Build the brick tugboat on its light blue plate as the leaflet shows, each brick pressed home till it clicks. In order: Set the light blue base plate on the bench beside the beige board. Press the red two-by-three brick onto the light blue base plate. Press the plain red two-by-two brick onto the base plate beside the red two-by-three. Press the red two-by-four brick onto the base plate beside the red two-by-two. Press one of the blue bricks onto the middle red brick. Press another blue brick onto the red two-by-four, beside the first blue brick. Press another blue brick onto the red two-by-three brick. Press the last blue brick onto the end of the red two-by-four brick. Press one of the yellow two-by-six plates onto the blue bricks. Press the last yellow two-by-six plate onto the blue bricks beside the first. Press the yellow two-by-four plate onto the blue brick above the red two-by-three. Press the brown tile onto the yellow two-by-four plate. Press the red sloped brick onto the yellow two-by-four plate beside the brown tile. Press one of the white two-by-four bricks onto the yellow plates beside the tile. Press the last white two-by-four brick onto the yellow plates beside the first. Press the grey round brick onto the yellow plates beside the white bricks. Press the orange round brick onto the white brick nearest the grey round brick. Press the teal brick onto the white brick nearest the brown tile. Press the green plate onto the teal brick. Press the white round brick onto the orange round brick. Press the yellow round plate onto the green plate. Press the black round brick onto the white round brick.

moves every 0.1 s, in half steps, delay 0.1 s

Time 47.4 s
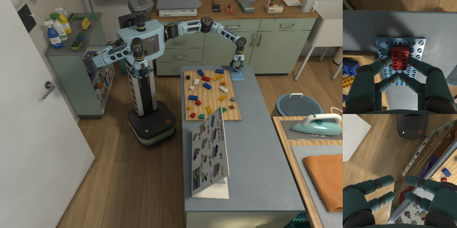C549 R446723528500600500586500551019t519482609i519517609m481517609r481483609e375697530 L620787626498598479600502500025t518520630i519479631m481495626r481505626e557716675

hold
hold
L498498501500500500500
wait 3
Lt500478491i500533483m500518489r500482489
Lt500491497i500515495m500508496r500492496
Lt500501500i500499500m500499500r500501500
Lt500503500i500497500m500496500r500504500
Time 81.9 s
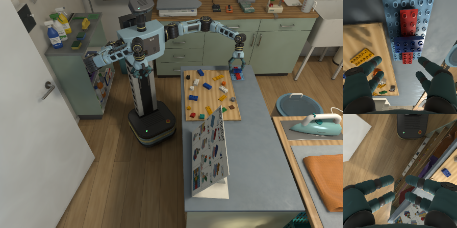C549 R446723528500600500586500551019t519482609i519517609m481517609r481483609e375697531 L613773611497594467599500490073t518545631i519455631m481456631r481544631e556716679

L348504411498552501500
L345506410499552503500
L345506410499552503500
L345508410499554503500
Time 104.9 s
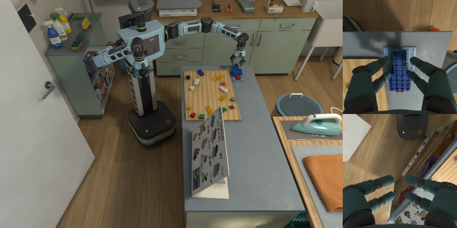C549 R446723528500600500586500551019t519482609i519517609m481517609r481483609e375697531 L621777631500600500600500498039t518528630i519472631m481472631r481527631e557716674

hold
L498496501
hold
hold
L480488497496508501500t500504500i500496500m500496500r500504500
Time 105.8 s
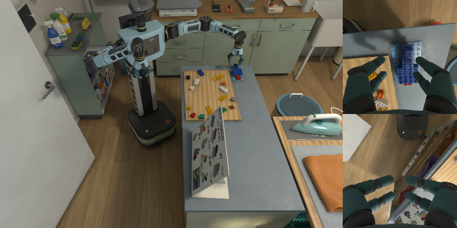C549 R446723528500600500586500551019t519482609i519517609m481517609r481483609e375697531 L613773630499600495599500486066t518542631i519460631m481460631r481540631e555716680

L325500474468576512500r500503500e441526591
L315502471466580517500e444528577
L311504470466582522500
L312504470468584528500
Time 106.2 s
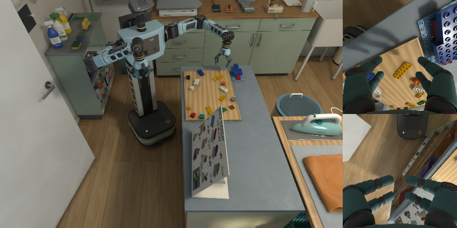C549 R446723528500600500586500551019t519482609i519517609m481517609r481483609e375697530 L582773625487597480583499444072t518544631i519456631m481456631r481544631e544721698

L316504473471584531500
L327508475477578530500
L348512478481570529500e500504500
L385520485487552522500e506504493
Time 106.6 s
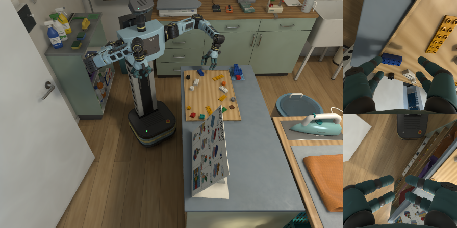C549 R446723528500600500586500551019t519482609i519517609m481517609r481483609e375697530 L554775621463590478551500414072t518544631i519456631m481456631r481544631e541722702

L424524491491534516500e507506491
L457520495495518510500e507504491
Le506498493
hold
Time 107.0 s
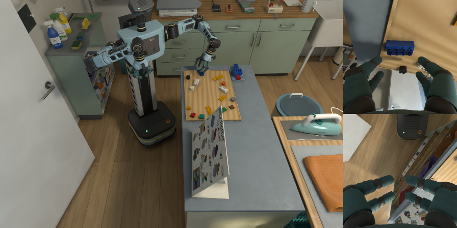C549 R446723528500600500586500551019t519482609i519517609m481517609r481483609e375697530 L545778619454587481537500407072t518544631i519456631m481456631r481544631e542722701

hold
hold
hold
L501514502500502500500
L501530502
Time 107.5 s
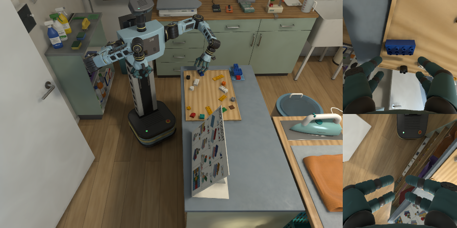C549 R446723528500600500586500551019t519482609i519517609m481517609r481483609e375697531 L544778619453587482537500407072t518544631i519456631m481456631r481544631e542722701

L501540502
L500538500
L498526501
L498514501
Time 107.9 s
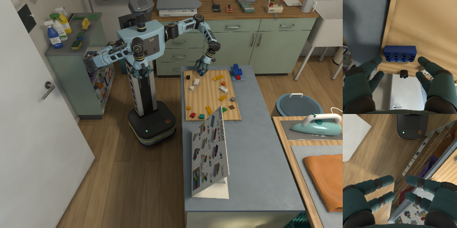C549 R446723528500600500586500551019t519482609i519517609m481517609r481483609e375697531 L545783619453586482536500407072t518544631i519456631m481456631r481544631e543722700

hold
hold
hold
hold
Lt500489500i500512500m500513500r500487500
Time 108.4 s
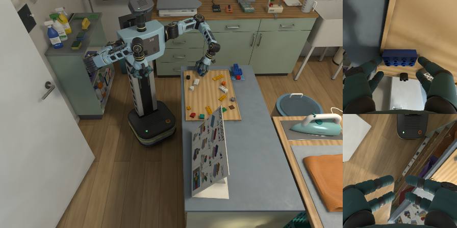C549 R446723528500600500586500551019t519482609i519517609m481517609r481483609e375697531 L545785619453587482536500407072t518544631i519456631m481456631r481544631e543722699

Lt500488500
Lt500489500i500512500m500512500r500488500
Lt500501500i500499500m500511500r500489500
Lt500491498i500516498m500512498r500488498
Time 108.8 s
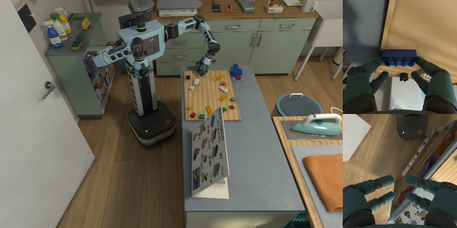C549 R446723528500600500586500551019t519482609i519517609m481517609r481483609e375697531 L545785619453587482536500407060t518537632i519461631m481469631r481531631e543722699

Lt500480496i500531493m500525493r500475493
Lt500472492i500543486m500532486r500468486
Lm500526489r500474489
L501488502t500469491i500546483m500518491r500482491
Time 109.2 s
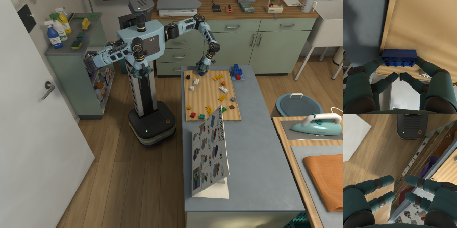C549 R446723528500600500586500551019t519482609i519517609m481517609r481483609e375697531 L545785619453587482536500407057t518535631i519462631m481494624r481506624e543722699

L506470504498496501500m500511495r500489495
L531454509497484499500
L570448516499466498500e483510517
L612452523500446500500e486508514
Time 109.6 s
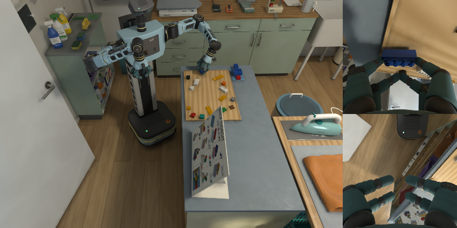C549 R446723528500600500586500551019t519482609i519517609m481517609r481483609e375697531 L550780620455587478543499410057t518535630i519462631m481494624r481506624e542722701

L646462529500430500500e492506507
L666470534500420500500e500500500
L677474536500416500500e509500490
L680476538500414500500e520498479
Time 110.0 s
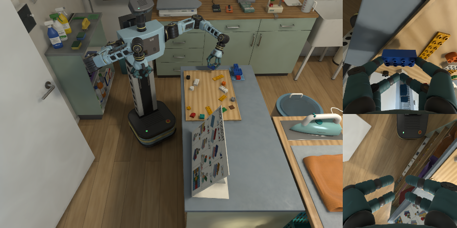C549 R446723528500600500586500551019t519482609i519517609m481517609r481483609e375697530 L575774624467586462575500434057t518535630i519462631m481494624r481506624e541723702

L682478539500412500500
L675478537501416497500
L664480535501422497500
L636482531501434497500
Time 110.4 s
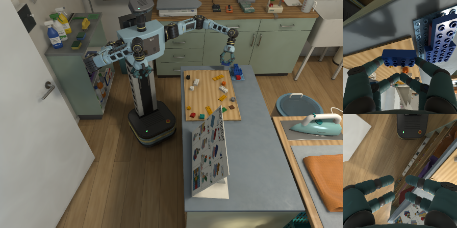C549 R446723528500600500586500551019t519482609i519517609m481517609r481483609e375697530 L601771629484586452595501470057t518535630i519462631m481494624r481506624e544722698

L604486524501448497500
L569490516500464496500
L538492509
hold
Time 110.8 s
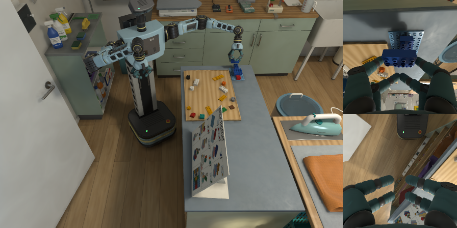C549 R446723528500600500586500551019t519482609i519517609m481517609r481483609e375697531 L618769632498586449600501497057t518535630i519462631m481494624r481506624e549719692

hold
hold
hold
hold
B503498500
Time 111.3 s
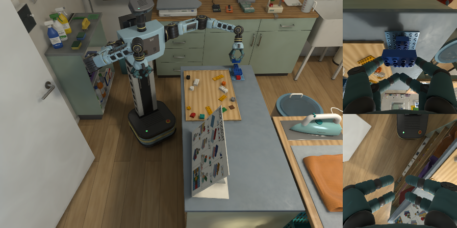C549 R446723528500600500586500551019t519482609i519517609m481517609r481483609e375697531 L619769633500586449600500499057t518535630i519462631m481494624r481506624e549719692

B513493500
B527486500
B538479500
B544476500
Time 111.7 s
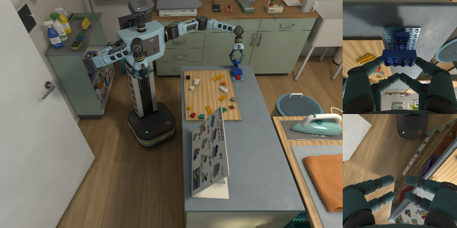C549 R446722523500600499586500551019t519482609i519517609m481517609r481483609e375697524 L619769628500586449600500499057t518535630i519462631m481494624r481506624e549719685

B545476499
B540478499
L497500510500500500500 B531483500
L496498512 B518490500
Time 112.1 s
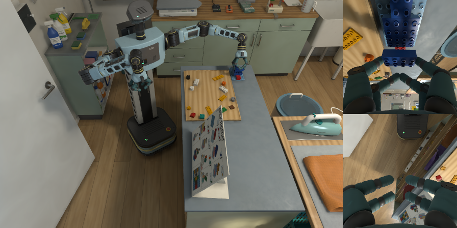C549 R447724497500600501586500551019t519482609i519517609m481517609r481483609e376697499 L620769601500586450600500499057t518535630i519462631m481494624r481506624e550719660

hold
hold
hold
hold
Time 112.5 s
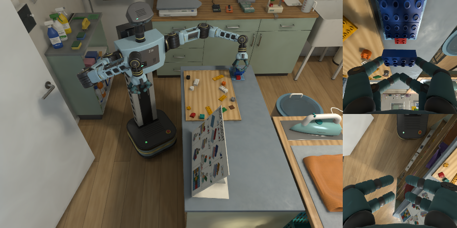C549 R446723496500600500586500551019t519482609i519517609m481517609r481483609e376697497 L620769600500586449600500499057t518535630i519462631m481494624r481506624e550719659

hold
hold
hold
hold
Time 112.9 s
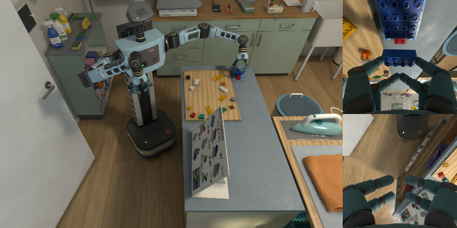C549 R447724494500600501586500551019t519482609i519517609m481517609r481483609e376697497 L620769599500586450600500499057t518535630i519462631m481494624r481506624e550719658

hold
hold
hold
hold
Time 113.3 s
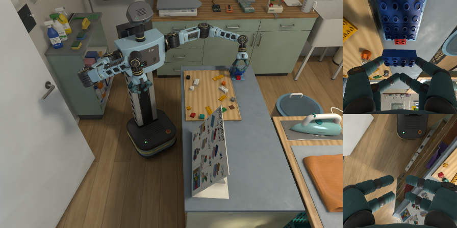C549 R447723495500600500586500551019t519482609i519517609m481517609r481483609e376697497 L620769599500586450600500499057t518535630i519462631m481494624r481506624e550719658

hold
L499510503501500502500
L501522504501500504500
L501536504
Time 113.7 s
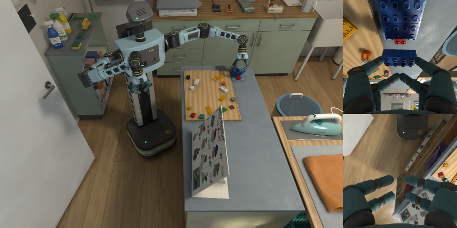C549 R447723495500600500586500551019t519482609i519517609m481517609r481483609e376697497 L620770599499586450600500499057t518535630i519462631m481494624r481506624e551719658

L500544504
L499542503501500502500
L497536503
L498524505
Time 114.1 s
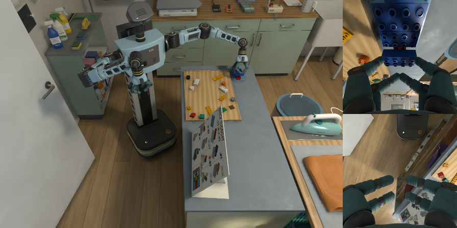C549 R447723495500600500586500551019t519482609i519517609m481517609r481483609e376697497 L621777599497587450600502498057t518535630i519462631m481494624r481506624e552719656

L498512505
L498508505
L497508503
L496510501
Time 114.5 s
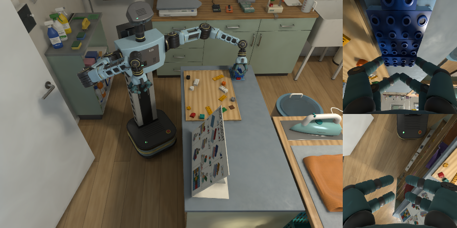C549 R447723495500600500586500551019t519482609i519517609m481517609r481483609e376697497 L621780600497587450600502499057t518535630i519462631m481494624r481506624e552719656

L496514501
L498518501
L498522501
L498520501
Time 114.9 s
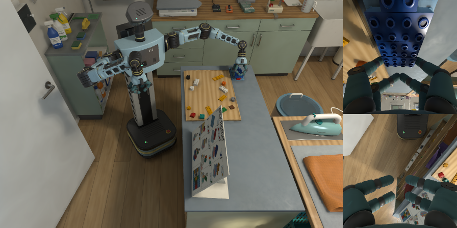C549 R446723495500600500586500551019t519482609i519517609m481517609r481483609e376697497 L621781600498587450600502499057t518535630i519462631m481494624r481506624e552719655

hold
L498512501
L498506501
L498502501
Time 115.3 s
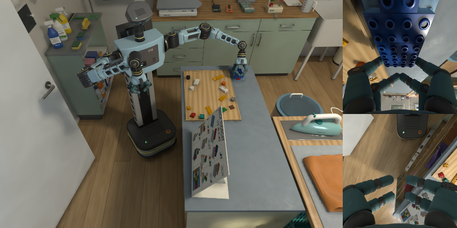C549 R446723495500600500586500551019t519482609i519517609m481517609r481483609e376697497 L621782600498587450600502499056t518535630i519462631m481494624r481506624e552719655

L498500501500500500500
hold
hold
hold
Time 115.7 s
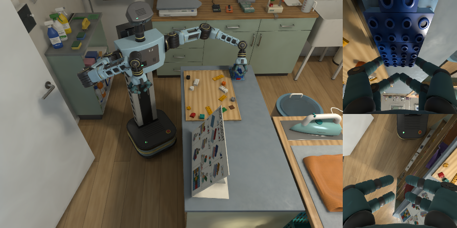C549 R447723495500600500586500551019t519482609i519517609m481517609r481483609e376697497 L621781600498587451600502499056t518535630i519462631m481494624r481506624e552719655

hold
L498498501
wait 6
Lm500510494r500490494
Lt500478495i500534491m500507496r500493496
Lt500494499i500510499m500501499r500499499
Lt500501500i500499500m500497500r500503500
Lt500503500i500497500m500495500r500505500
Lt500505500i500495500m500492501r500508501
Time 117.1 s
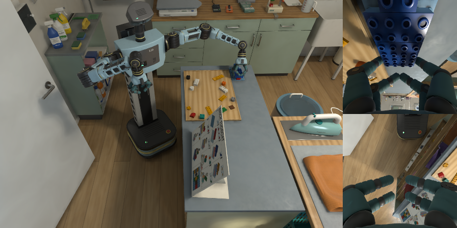C549 R447723495500600500586500551019t519482609i519517609m481517609r481483609e376697497 L621781600497587451600502499061t518537630i519459631m481492624r481508624e552719656

Lt500514500i500487500m500470506r500530506
Lt501512500m500469506r500531506
Lt501504501i500495500m500473505r500527505
Lt500496501i500504500r500515502
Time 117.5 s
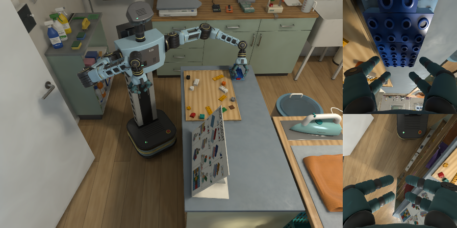C549 R447723495500600500586500551019t519482609i519517609m481517609r481483609e376697497 L621781600498587451600502499084t519549631i519449631m481464630r481536630e552719656

Li500508500m500493501
L496494501t500497500m500496500r500504500
L496478501499500498500m500498500r500502500
L496460501500500496500
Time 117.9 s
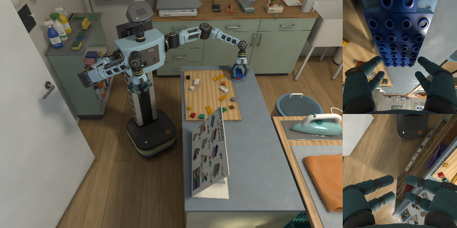C549 R447723495500600500586500551019t519482609i519517609m481517609r481483609e376697497 L621781600498587451600502499071t518544631i519456631m481457631r481543631e552719656

L496452501
L496452501
L496466501
hold
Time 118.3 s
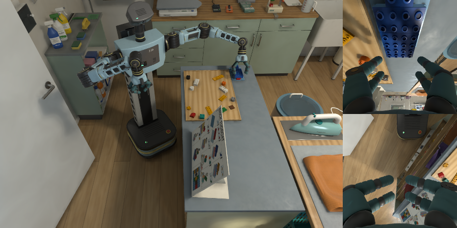C549 R447723495500600500586500551019t519482609i519517609m481517609r481483609e376697497 L621774600499587451600500499071t519544631i519456631m481457631r481544631e551719658

hold
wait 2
Lt500502500i500498500m500498500r500502500
Lt500508501i500492501m500492501r500508501
Lt500514501i500485501m500484501r500515501
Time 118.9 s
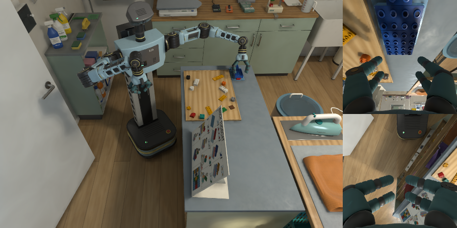C549 R447723495500600500586500551019t519482609i519517609m481517609r481483609e376697497 L621773600499587451600500499075t519546631i519455632m481455631r481545631e551719658

Lt500516501i500481500m500480500r500519500
Lt500515499i500484499m500484499r500516499
hold
hold
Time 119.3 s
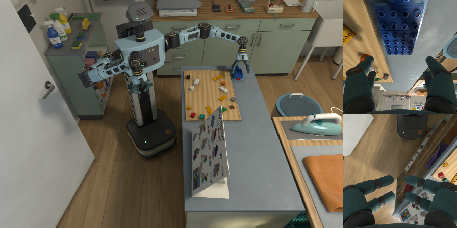C549 R447723495500600500586500551019t519482609i519517609m481517609r481483609e376697497 L621773600499587451600500499110t519563632i519437632m481436632r481563632e551719658

hold
L494496500500502500500t500499500i500501500m500501500r500499500
L479490502506514498500t500488500i500512500m500512500r500488500
L459484505514528497500
L424486508528556494500t500489500i500511500m500511500r500489500
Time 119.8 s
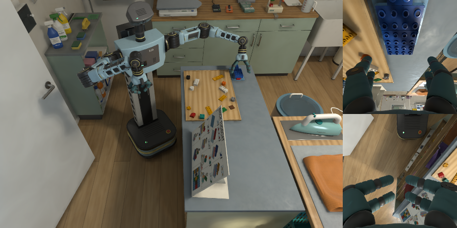C549 R447723495500600500586500551019t519482609i519517609m481517609r481483609e376697497 L620773600498587451600500497110t519563632i519437631m481437631r481563631e551719658

L388492511541582489500t500490499i500510499m500510499r500490499
L358500514550606480500t500489497i500511499m500511499r500489499
L344508518554616473500t500489493i500511495m500511495r500489495e463506544
L351530519548612469500t500485485i500512488m500513488r500487488e459508548
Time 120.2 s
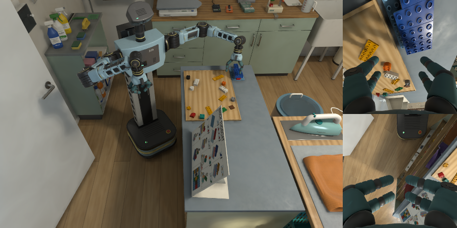C549 R447723495500600500586500551019t519482609i519517609m481517609r481483609e376697497 L602772603489596476588497452076t519545630i519453631m481453631r481547631e546719665

L371550516537596468500t500484483i500517482m500517482r500483482e459508544
L410562511524568478500t500487486i500515484m500514484r500486484
L447560508t500491491i500511488m500511488r500489488
L475542503t500492496i500509493m500509493r500491493
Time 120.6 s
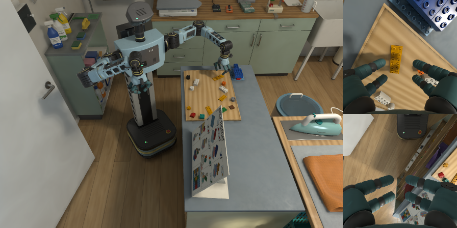C549 R447723495500600500586500551019t519482609i519517609m481517609r481483609e376697497 L583780606500600498554499416041t519527612i519470614m481470614r481530614e541720670

Lt500492498i500508496m500508496r500492496
Lt500496499i500508498m500508498r500492498
L496502501t500496499i500502498m500501498r500498498
Lt500495498i500503497m500503497r500496497
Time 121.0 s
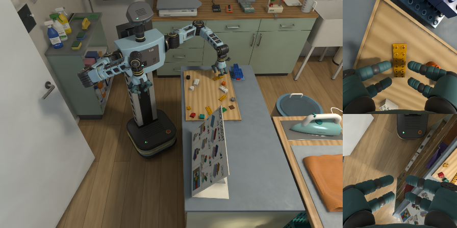C549 R447723495500600500586500551019t519482609i519517609m481517609r481483609e376697497 L582784606500600500550500414025t519520609i519479609m481479609r481521609e540719671

Lt500499499i500502499m500502499r500499499
Lt500499499i500504499m500505499r500496499
Lt500501501i500502501m500502501r500499501
Lt500499500i500501500r500499500
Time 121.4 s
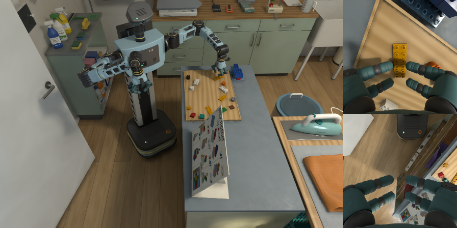C549 R447723495500600500586500551019t519482609i519517609m481517609r481483609e376697497 L581784606500600500550500414020t519517608i519481608m481481608r481519608e540719671

Lt500501501i500499501m500499501r500501501
Li500500501r500500501
Lt500501501m500500501
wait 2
L498508501
L498520501
L498534501502502499500
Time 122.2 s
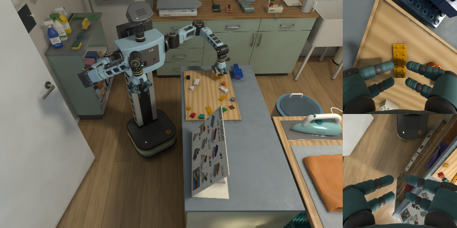C549 R447723495500600500586500551019t519482609i519517609m481517609r481483609e376697497 L582785606500600500550500414020t519518609i519482609m481482609r481518609e541719670

L498540501
L496538501
L498530501500500500500
L496520501
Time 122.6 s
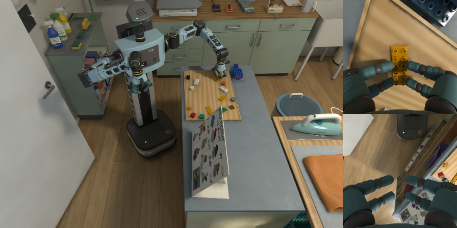C549 R447723495500600500586500551019t519482609i519517609m481517609r481483609e376697497 L582792606500600501550500413020t519518609i519482609m481482609r481518609e542719669

hold
hold
hold
L498498501
hold
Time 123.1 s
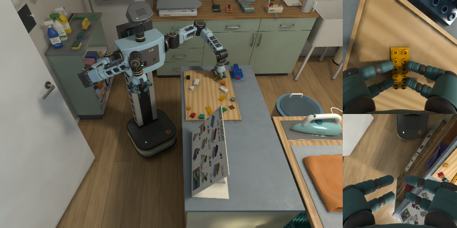C549 R447723495500600500586500551019t519482609i519517609m481517609r481483609e376697497 L581793606500600500550500413020t519518609i519482609m481482609r481518609e542719669

Lt500495500i500505500m500505500r500495500
hold
Lt500499500i500505500m500501500r500501500
Lt500500499i500501499m500501499r500499499
Lt500498498i500503498m500503498r500497498
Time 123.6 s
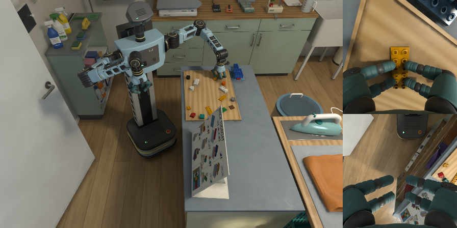C549 R447723495500600500586500551019t519482609i519517609m481517609r481483609e376697497 L581793606500600500550500413015t519516609i519485609m481485609r481516609e542719669

Lt500496498i500504497m500504497r500495498
L498496501
L498480501i500505497m500505497r500495498
L501460502500498500500r500495497
L514432503500488500500t500496498e495508504
